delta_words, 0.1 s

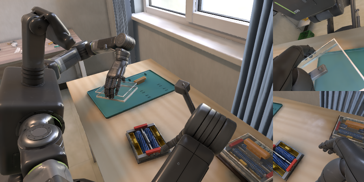R 83 436 413, -51 78 36, 80 29 52, 96, tips 15 -12 123, 21 106 124, 4 106 125, -13 107 122, -28 104 102. L -143 508 850, 0 100 -1, 48 1 88, 96, tips 16 24 116, 21 -117 118, 4 -115 122, -12 -116 116, -28 -107 101. Base. Camera 600, -5 53 85, 100 9 0

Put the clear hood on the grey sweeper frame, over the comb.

R up 1 tipaway 0 L right 10 up 10 near 21 ccw 10t496498501i500508503m500510503r501504502l500500500 B500500500
